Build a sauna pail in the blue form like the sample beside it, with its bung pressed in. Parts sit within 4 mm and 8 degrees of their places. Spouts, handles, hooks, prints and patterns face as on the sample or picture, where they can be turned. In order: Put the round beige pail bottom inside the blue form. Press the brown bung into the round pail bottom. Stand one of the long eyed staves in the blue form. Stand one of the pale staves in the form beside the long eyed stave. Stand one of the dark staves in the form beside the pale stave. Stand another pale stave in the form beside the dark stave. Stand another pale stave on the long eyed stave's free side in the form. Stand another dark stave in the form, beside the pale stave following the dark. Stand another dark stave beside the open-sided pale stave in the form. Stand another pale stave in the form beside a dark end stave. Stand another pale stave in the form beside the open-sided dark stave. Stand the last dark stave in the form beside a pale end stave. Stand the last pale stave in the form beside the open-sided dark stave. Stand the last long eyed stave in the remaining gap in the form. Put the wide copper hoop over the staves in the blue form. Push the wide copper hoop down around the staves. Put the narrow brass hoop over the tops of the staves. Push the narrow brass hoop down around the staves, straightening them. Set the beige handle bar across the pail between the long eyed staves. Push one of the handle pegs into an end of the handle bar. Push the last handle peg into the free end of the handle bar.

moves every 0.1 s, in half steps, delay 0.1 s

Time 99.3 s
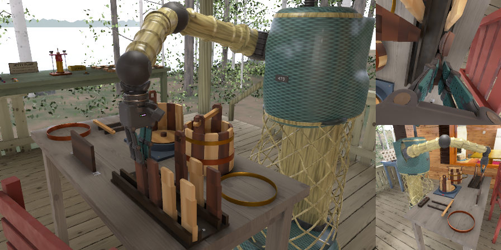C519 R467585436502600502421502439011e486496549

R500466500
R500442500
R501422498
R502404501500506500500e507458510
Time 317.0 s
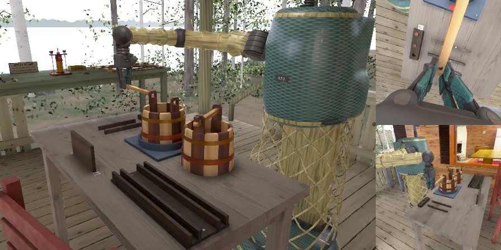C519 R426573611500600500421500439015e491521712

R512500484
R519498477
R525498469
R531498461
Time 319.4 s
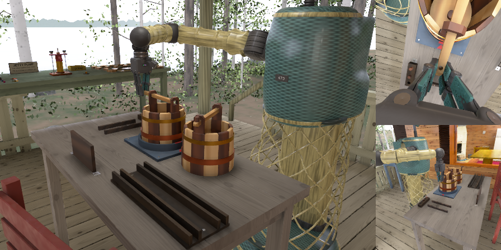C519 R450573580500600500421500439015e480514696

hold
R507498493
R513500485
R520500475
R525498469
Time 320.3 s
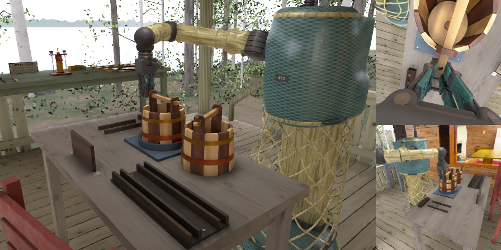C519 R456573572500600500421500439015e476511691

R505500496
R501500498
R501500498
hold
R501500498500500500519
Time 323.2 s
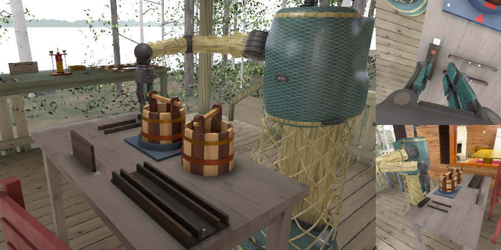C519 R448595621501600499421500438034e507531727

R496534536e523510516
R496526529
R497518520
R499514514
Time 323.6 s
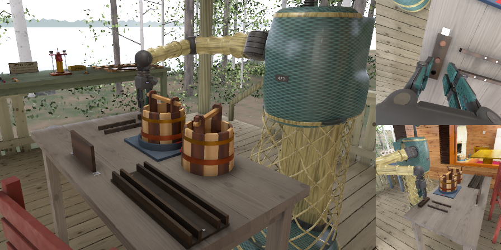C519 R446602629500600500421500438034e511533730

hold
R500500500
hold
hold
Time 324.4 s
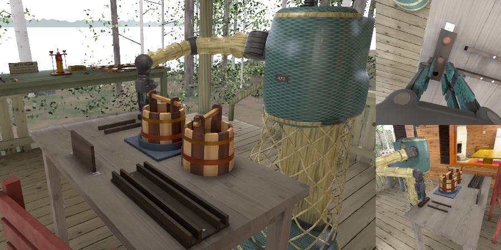C519 R446607630500600500421500438027e511533730

R502528497
R501520498
hold
hold
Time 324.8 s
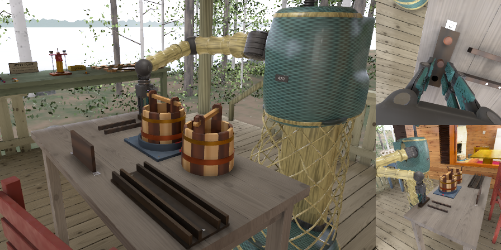C519 R446612630500600500421500438027e510533729

hold
R501500498500500500481
hold
hold
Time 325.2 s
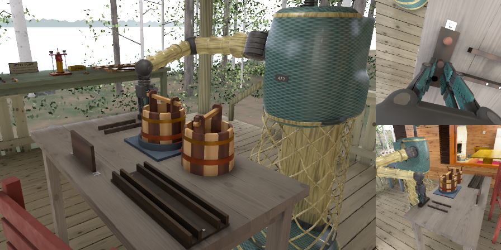C519 R446612629500600500421500438015e510533729

hold
R500490500
R500476500
R502460497
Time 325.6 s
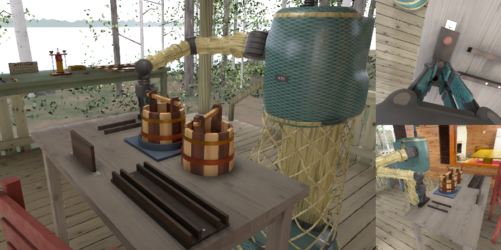C519 R446611630500600500421500438014e510533729

R504446491
R507438473
R510434453
R511428437
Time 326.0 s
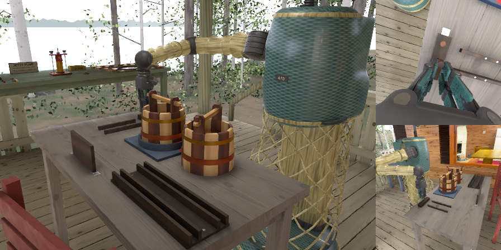C519 R447599626500600500421500438014e510533729

R513424428
R515420425
R515420425
R515420425
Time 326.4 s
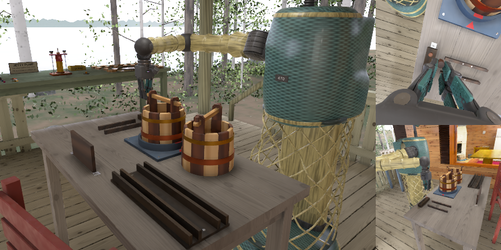C519 R450583611500600500421500438014e501528722

R515420425500500500500
R515420425
R514420426
R515426425
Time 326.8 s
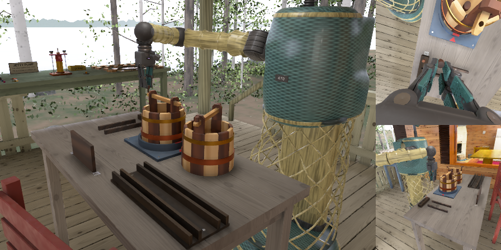C519 R453566595500600500421500439014e490520711

R516436420
R514456419e459464438
R514480423
R512500439
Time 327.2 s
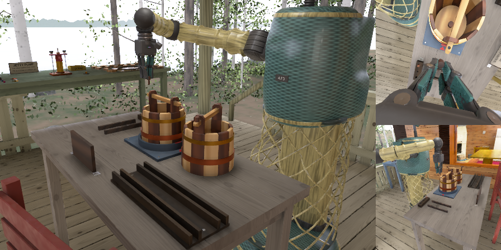C519 R456554576500600501421500439014e478509693

R508512461
R506522482
R502528494
R501524498
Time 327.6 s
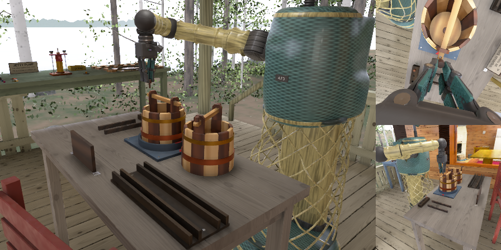C519 R457557571500600500421500439014e476507689

R500512500
hold
hold
R501502498
R501506498
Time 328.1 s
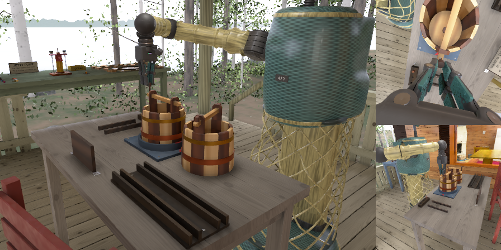C519 R457560571500600500421500439014e476508689

R501510498
R503510500
R503514500
R501516498
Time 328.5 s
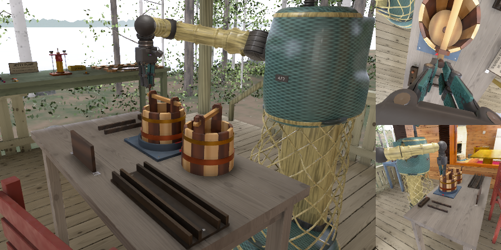C519 R457562571500600500421500439014e476508689

R500520500
R500526500
R500532500
R500536500
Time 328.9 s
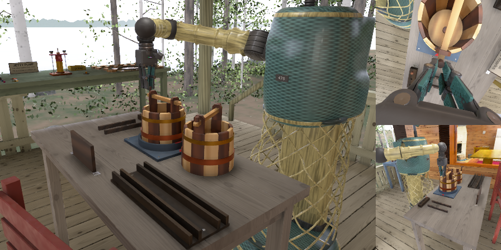C519 R457564570500600499421500439014e476509690

R499532502
R499522502
R500512500
R500508500
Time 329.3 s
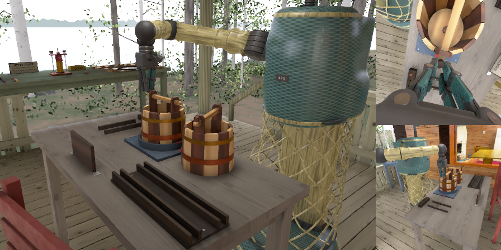C519 R457567570500600499421500439014e476510690

R500504500
hold
R502504501
hold
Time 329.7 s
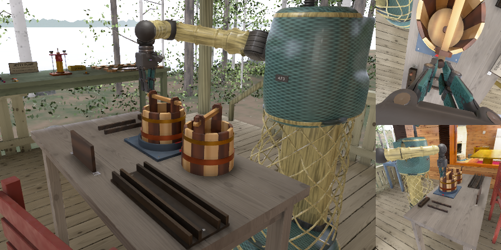C519 R457567570500600500421500439014e476509690

R500504500
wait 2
R500510500
R500514500
R500520500
R500524500
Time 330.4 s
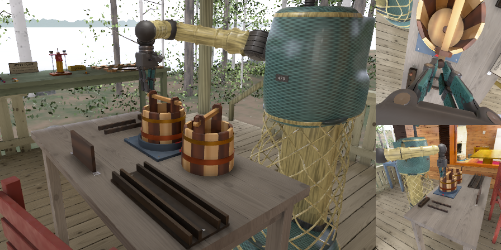C519 R457567571500600499421500439014e476509690

R499526502
Re496512495
R499512502
R499504502
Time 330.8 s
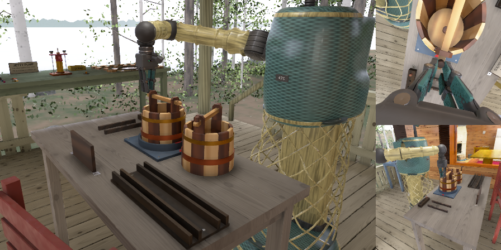C519 R457568570500600499421500439014e476511690

R500500500
R503498500
R503498500
R501498498502500501500
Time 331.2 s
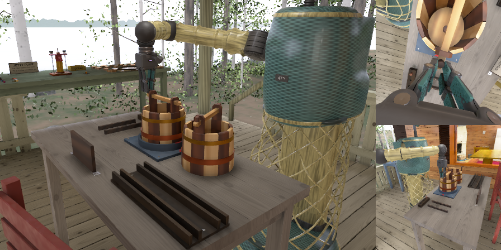C519 R457567571500600500421500439014e476510690

hold
hold
R502498501500500500514
hold
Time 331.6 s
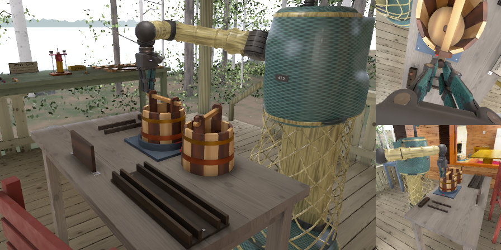C519 R457567571500600501421500439014e476510689

hold
R501500498
hold
R501490498
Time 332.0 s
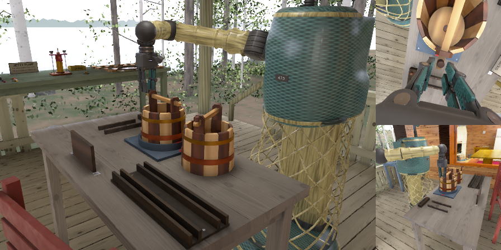C519 R457567571500600501421500439028e476510689

R501476498
R501466498
R503460500
R501466508
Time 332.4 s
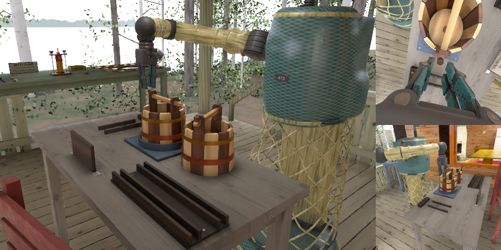C519 R457561571500600501421500439028e476508689

R502480521
R502494541
R504502560
R503524567
